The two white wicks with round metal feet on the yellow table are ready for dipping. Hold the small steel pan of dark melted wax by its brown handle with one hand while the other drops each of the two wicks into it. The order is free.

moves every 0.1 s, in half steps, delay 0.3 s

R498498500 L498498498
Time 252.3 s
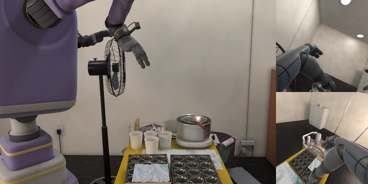C511 R500519488541591507518500402083t517489604i526592607m507592607e489448445 L448494608555521419420540455083t517511604i526408607m507408607e348538609

hold
R500496498502502500500
R505494495502504498500
R511492493504508498500
R515492490506512497500
R521490487508516497500e492496483
R524488485509518495500e490496481
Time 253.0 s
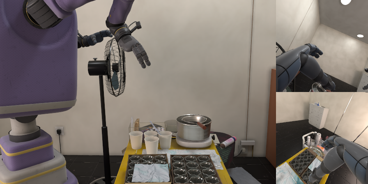C511 R501518487542591507515501401083t517489604i526592607m507592607e488449443 L448494608555521419420540455083t517511604i526408607m507408607e348538609

R528486483511520495500e487498477
R532488478513524494500e486504471
R535488474515526494500e484506468
R537488471518528496500e484512468
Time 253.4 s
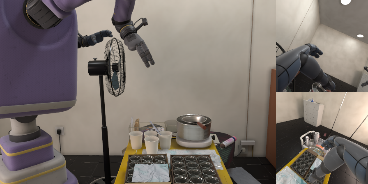C511 R507516484545589508502508400083t517489604i526592607m507592607e486448438 L448494608555520419420539455083t517511604i526408607m507408607e348538609

R537488471520530496500e484516466
R538488467522532495500e482518466
R540492465524534497500e482524468
R540496465526534497500e482528468
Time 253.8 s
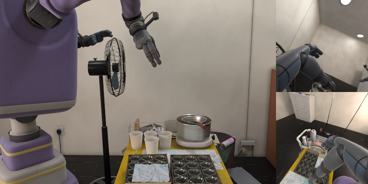C511 R514514479549587509484519403083t517489604i526592607m507592607e483450432 L448494608555521419420540455083t517511604i526408607m507408607e348538609

R538500467528534497500e482530470
R536504467528534499500e485538474
R537510469530534500500e485544478
R537514473532534502500e488548481
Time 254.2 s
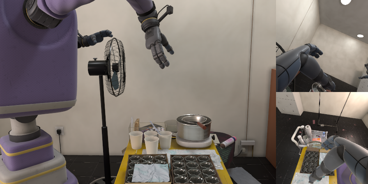C511 R523513472554583512462537415083t517489604i526592607m507592607e479456424 L448494608555521419420540455083t517511604i526408607m507408607e348538609

R536518480534534502500
R533526488535532504500e491552493
R532530496535530506500e496554502
R531532508535528506500e501560508
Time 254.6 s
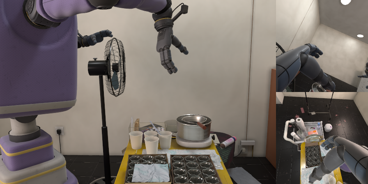C511 R532516466557580517442554439083t517489604i526592607m507592607e475466418 L448494608555521419420540455083t517511604i526408607m507408607e348538609

R533536522539526505500 L496496500
R530544533537524510500
R531532543535520508500
R529530555533518508500e519554544
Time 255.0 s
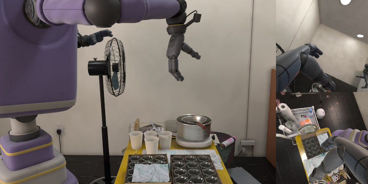C511 R540523466558577526430564469083t517489604i526592607m507592607e474478418 L448494608556521419420540455083t517511604i526408607m507408607e348537609

R528528565531516508500e522544550
R527524573529514509500e525540557
R523520578525510509500e528534563
R521516578519508510500e528526567
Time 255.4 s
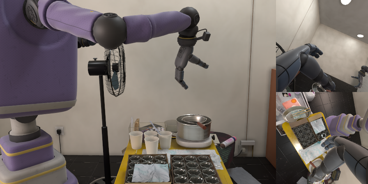C511 R547531476558573537423564497083t517489604i526592607m507592607e477491425 L448494608556521419420540455083t517511604i526408607m507408607e348538609

R520512578513508510500e531518571
R517508576507506509500e529510573
R517504573501504508500e525500574
R514502565497504506500e525492572
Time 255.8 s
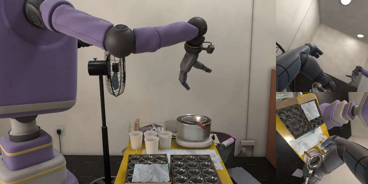C511 R554537495555570545418555515083t517489604i526592607m507592607e485499441 L448494608556521419420539455083t517511604i526408607m507408607e348538609

R509498559495504505500e524488568
R508494553490504503500e522484568
R508488549488504503500e518478568
R509482543486504502500e516474565
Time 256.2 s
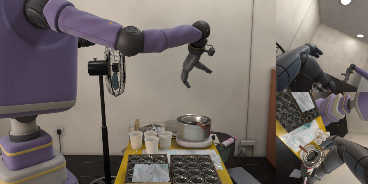C511 R557538507553573543416551517083t517489604i526592607m507592607e489499453 L448494608556521419420540455083t517511604i526408607m507408607e348538609

R509478537486502500500e513472559
R506476532486502498500e510472553
R505474528488502497500e508470549
R505472524490504497500
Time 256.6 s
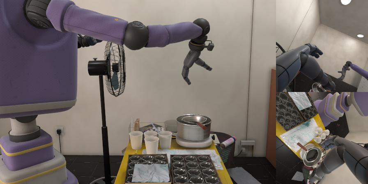C511 R560536517552578535415551514083t517489604i526592607m507592607e493494466 L448494608556521419420539455083t517511604i526408607m507408607e348538609

R504472520490504497500
R504472516489502495500
R503474512491502495500
R503478508494502497500
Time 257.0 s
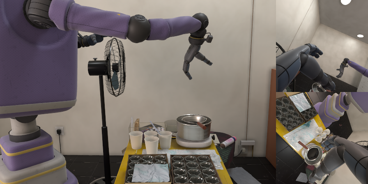C511 R562531523554580527416553512083t517489604i526592607m507592607e495489475 L448494608556521419420540455083t517511604i526408607m507408607e348538609

R501482508494502499500
R498486504496502498500
R496490502
hold
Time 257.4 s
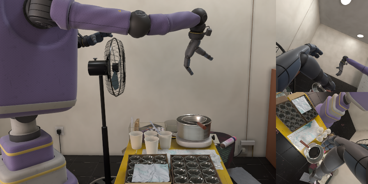C511 R563527526556580521417555509083t517489604i526592607m507592607e496484481 L448494608555521419420540455083t517511604i526408607m507408607e348538609

hold
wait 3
R494494499
R494494497
hold
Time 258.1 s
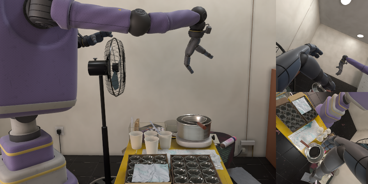C511 R564526526556580519417556509083t517489604i526592607m507592607e496483483 L448494608555521419420540455083t517511604i526408607m507408607e348538609

hold
hold
Rt500503501i500498500m500499500 L508506485515502494500t500497501i500502500m500501500
Rt500507502i500495501m500497501 L518516470531504488500t500494502i500505501m500503501
Rt500501500i500499500m500499500 L529524458542506483500t500499500i500501500m500501500
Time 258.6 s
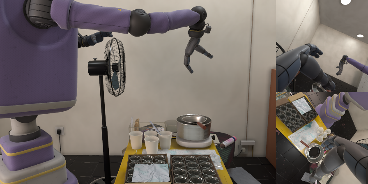C511 R563525526556580519417556509083t517489604i526592607m507592607e496483482 L448494608555521419420540455083t517511604i526408607m507408607e348538609

Rt500505501i500495500m500497500 L534528452550508480500t500496501i500504500m500502500
Rt500503500i500497499m500497499 L538532447556508477500t500496500m500503499
Rt500506501i500496500m500496500 L538534445558508477500t500494501i500509500m500509500
Rt500504500i500495500m500495500 L537534443558508477500t500495500i500504500m500504500
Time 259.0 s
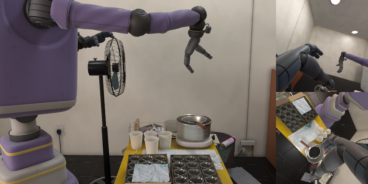C511 R563525526556580519417556509081t517493606i526589607m507589607e496483482 L452498603555531423422553466081t517507605i526411607m507411607e351538608

Rt500504500i500495500m500495500 L537532443558508477500t500496500i500505500m500505500e528492501
Ri500495500m500495500 L539532443560508477500i500504500m500504500e527488509
Rt500503500i500495500m500495500 L539534441560508477500t500497500i500510500m500510500e525480521
Rt500504500i500495500m500495500 L539536441558508477500t500496500i500505500m500505500e528482515
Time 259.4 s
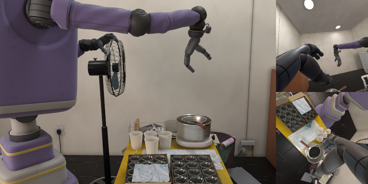C511 R563525526556580519417556509070t517499606i526584607m507584607e496483482 L461507590559553439434575502068t517501606i526417607m507417607e359537606

Rt500501500i500499500m500499500 L537536443558508479500t500491500i500504500m500504500e531482508
Rt500505500i500496500m500498500 L537536441558508479500t500491500i500505500m500505500e534478514
Rt500504500i500495500m500495500 L537534443558508477500t500492500e536474516
R494496501 L534534448554508479500t500498500i500505500m500505500e537482504
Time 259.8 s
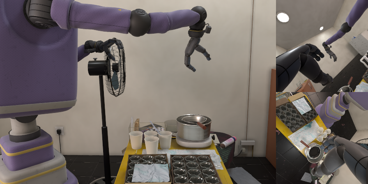C511 R563525526556580519417556509061t517502606i526579607m507579607e496483482 L469515579565564459447577535058t517498606i526424607m507424607e363534608

Rt500503500i500495500m500495500 L528530452546506482500t500497500i500505500m500505500
Rt500503500i500495500m500495500 L523524461539504485500t500501500i500501500m500501500
R496496498t500503500i500495500m500495500 L518518470531504488500t500497499i500503499m500501499
Rt500503500i500495500m500495500 L515516474527504489500t500498500i500502500m500502500
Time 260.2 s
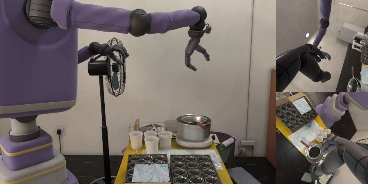C511 R563525526556580520417556509052t517506606i526574607m507574607e496483482 L478524567575564484464560571044t517489606i526430607m507430607e372530609

Rt500504500i500496500m500496500 L513516476523504491500t500498500i500503500m500502500
L506508483513502494500t499500500i500500501m500500501
Rt500504500 Lt500499500i500501500m500501500
Rt500501500i500498500m500499500 L496498500
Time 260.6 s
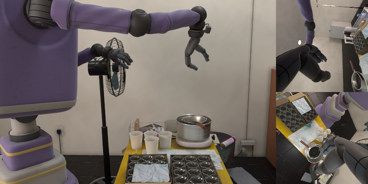C511 R563525526556580519417556509044t517509606i526568607m507568607e496483482 L483528561580560495471546583039t517487606i526432606m507432606e375529607

Rt500505499i500495499m500497499 L496496500500500500500
Rt500501500i500498500m500499500 L498498500
R496504498t500501500i500501500m500501500 L498504500
R496514500e504510500 L498514500e505508511
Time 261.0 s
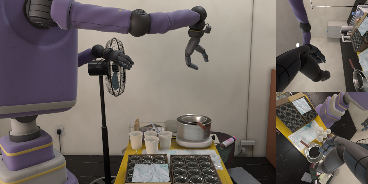C511 R563525526556580519417556509035t517514606i526565607m507565607e496483482 L484530559582558498473542587037t517486606i526434607m507434607e376529606

R496526500498500500500e508524497 L496526500e506522517
R496536498e511540495 L498536502e508534517
R496544500e509546493 L498542500500500500500e508538515
R496552498e509552493 L498552500e506540515
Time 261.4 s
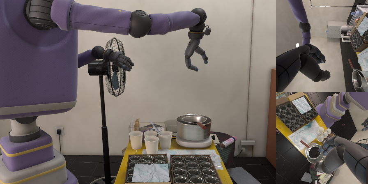C511 R563528526556580519417556509035t517515606i526565606m507565606e496484482 L484532559581558498473542587036t517486606i526434607m507434607e376530606

R496546498e509550495 L498546500e506542513
R496540500e509546495 L496538500e507542511
R498536500e510544497 L496536500e507542511
R496538500e510546497 L498540500e507542511
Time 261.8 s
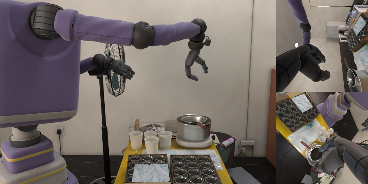C511 R563539526556581519417556509035t517515606i526566606m507566606e498494479 L484543559581558498472542587036t517486606i526434607m507434607e377538610

R496536500e510544497 L498538500e509542511
R496534500e512544497 L498534500500500500500e509542509
R496536500e512544497 L496536500e507544509
R498538498e510546497 L498538500e507544509
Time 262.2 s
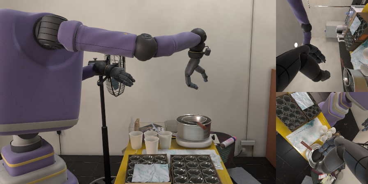C511 R563549526556581519417556509035t517515606i526566606m507566606e501507476 L484553559581558498473542587036t517486606i526434607m507434607e379550612

R498536498e510544497 L498538498e507544509
R496536498e510544497 L498536500e509544511
R496536500e512544497 L496536500e507544511
R496536500e512546499 L496536500e509544511
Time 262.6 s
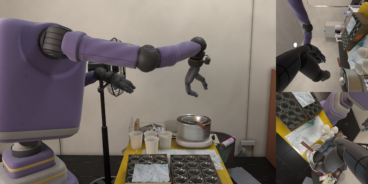C511 R564558526556580519417556509035t517515606i526566606m507566606e503517473 L484562559581558498473542586036t517486606i526434607m507434607e380560614

R496534500e512546499 L496536498e509544511
R496536498e512546497 L498538500e509546511
R498536498e512546497 L498538500e509546511
R496534498e512546497 L498536500e510544513
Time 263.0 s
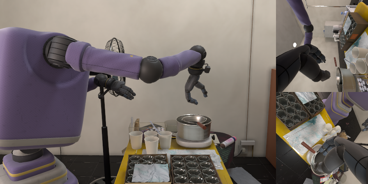C511 R563565526556580519417556509035t517515606i526566606m507566606e505524472 L484569559581558497473542587036t517486606i526434607m507434607e381568615

R496526498e512542497 L496528500e512542513
R496516498e510536499 L496518498e514536512
Re506520501 Le511518511
hold
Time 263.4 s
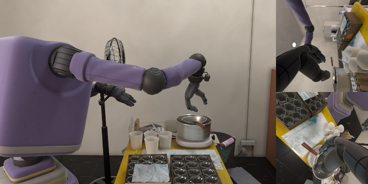C511 R563574526556580519418556509035t517515606i526566606m507566606e507534469 L484578559581558497473542586036t517486606i526434607m507434607e382578617

L496496498502500498500
R496500500500500500500
hold
hold
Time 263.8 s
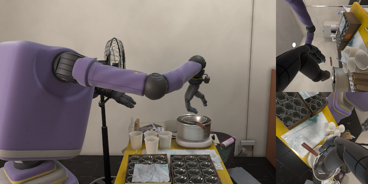C511 R563575526557580519418556509035t517515606i526566606m507566606e508538468 L484579559582558497473542587036t517486606i526434607m507434607e384583619

L498498500
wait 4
R496502498
R491526491
R488550485
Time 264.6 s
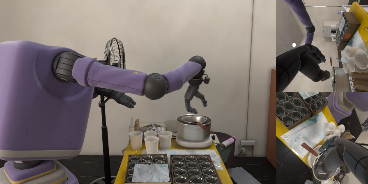C511 R563575526556580519418556509035t517515606i526566606m507566606e508538468 L484580559582558498473542587036t517486606i526434607m507434607e384583619

R488558485502498500500
R493552489t500501500i500499500
R499542492m500499500
R505532495
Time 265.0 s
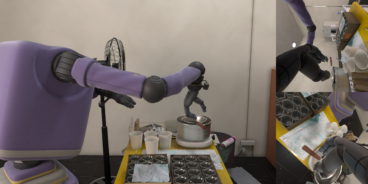C511 R562583524556580519418556509035t517515606i526566606m507566606e507540466 L484580559582558498473542587036t517486606i526434607m507434607e384583619

R510528501t500504500i500497500m500499500
R512524501t500501500i500499500
R506514501t500504500i500497500m500498500
Rt499500500i500499500m500499500
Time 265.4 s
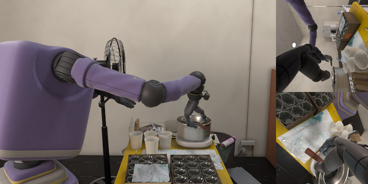C511 R563592523556580520418556509034t517516606i526565606m507565606e506544464 L484579559582557498473542587036t517486606i526434607m507434607e384583619

R498496500t500504500i500497500m500499500
Rt500505500i500494500m500494500
Ri500490500m500490500
Rt500505500i500495500m500495500
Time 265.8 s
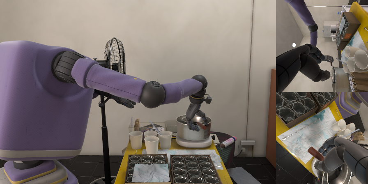C511 R564595523556580520418556508029t517518606i526563606m507563606e506545466 L484580559582557498473542587036t517486606i526434607m507434607e384583619

Rt500504500i500495500m500495500
Rt500502500m500501500
Rt500502499i500497499m500498499
Rt500506498i500495498m500498499
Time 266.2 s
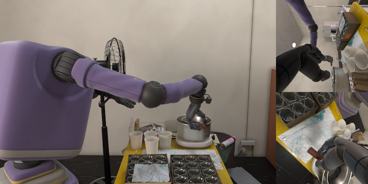C511 R564595523556580520418556508017t517523606i526555607m507555607e506545466 L484580559582558498473542587036t517486606i526434607m507434607e384583619

Rt500509497i500493497m500497498
Rm500497499
Rt501509498i500493498m500496499
hold
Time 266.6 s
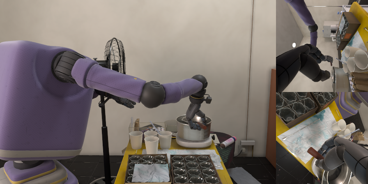C511 R564595523556580520417556508014t517525605i526554606m507554606e506545466 L484580559582558498473542587036t517486606i526434607m507434607e384583619

hold
hold
hold
hold
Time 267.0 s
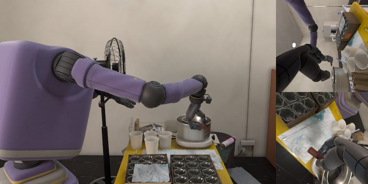C511 R564595523556580520417556508013t517525605i526554606m507554606e506545466 L484580559582558498473542587036t517486606i526434607m507434607e384583619

hold
R500494502
hold
R498496500
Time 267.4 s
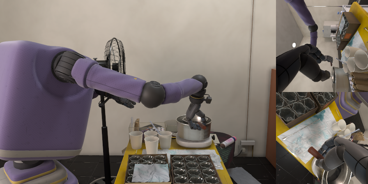C511 R564595523556580520417556508013t517525605i526554606m507554606e506545466 L484580559582558498473542587036t517486606i526434607m507434607e384583619

hold
hold
R483496510500514498500
R470496520500526498500
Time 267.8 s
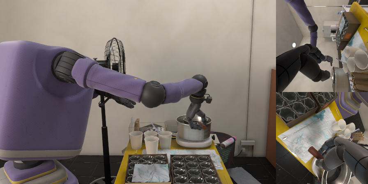C511 R565595523556580520417556508013t517525605i526554606m507554606e506545467 L484580559582558498473542587036t517486606i526434607m507434607e384583619

R463496527500532500500
R463496527500534500500
R465496528500534500500
R467496528500536500500
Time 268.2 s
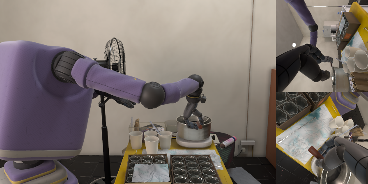C511 R561595525559580513420557518013t518525605i526554606m507554606e506546466 L484580559582558498473542587036t517486606i526434607m507434607e384583619

R467496528500536500500
R467496526500534500500
R469496526500534500500
R471496526500536500500
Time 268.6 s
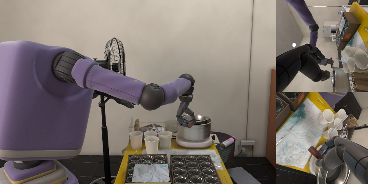C511 R554595531560580497427557538013t518525605i526553606m507554606e505547467 L484580559582558498473542587036t517486606i526434607m507434607e384583619

R471496526502536500500
R471496526502534500500
R471496526500534500500
R471494526500536500500
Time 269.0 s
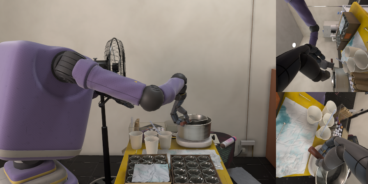C511 R548595536557580481439557555013t518525605i526554606m507554606e505549470 L484580559582558498473542587036t517486606i526434607m507434607e384583619

R471494528500536500500
R473496527500536500500
R473496527500534498500
R473496527500534498500
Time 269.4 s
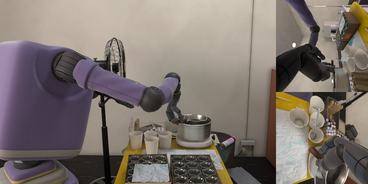C511 R542595542551580468455556569013t518525605i526554606m507554606e505551475 L484580559582558498473542587036t517486606i526434607m507434607e384583619

R471494528500534500500
R471496528500536500500
R471496530500536500500
R471496530500534500500
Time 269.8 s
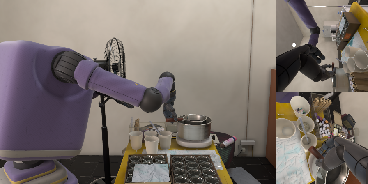C511 R536595548539580454477557579012t518526605i526554606m507554606e505554483 L484580559582558498473542587036t517486606i526434607m507434607e384583619

R471494530500534500500t499508498
R473496529502532498500
R479496525502526498500
R484496516500518500500
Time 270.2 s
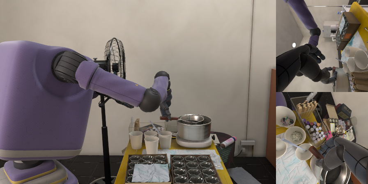C511 R530595555526580446498557582012t518526605i526553606m507554606e503556490 L484580559582558498473542587036t517486606i526434607m507434607e384583619

R491496509500510500500
hold
R494496501
hold
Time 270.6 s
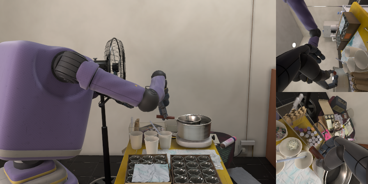C511 R527595558519580443509557582012t516526605i526554606m507554607e503557494 L484580559582558498473542587036t517486606i526434607m507434607e384583619

Rt501506499i500495498
Rt500502500i500498500m500499500
Rt500499500i500501500m500501500
Rt500497500i500503500m500503500
